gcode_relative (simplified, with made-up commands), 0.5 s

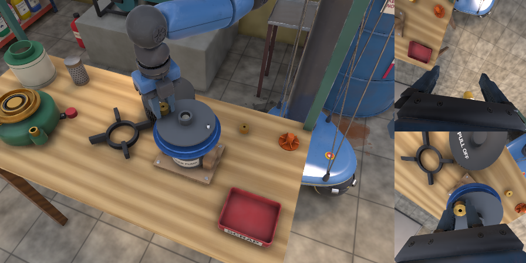R 521 -528 188, 0 0 -100, -66 75 0, 27. L 638 -39 326, 0 0 -100, 0 100 0, 94. Base. Camera 973 -350 716, -59 -13 -80, -15 99 -4

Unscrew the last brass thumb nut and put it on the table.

T1 G91 G1 X-0.4 Y0.1 Z1.7 A0.1 B0.1 C59.7 S0.0
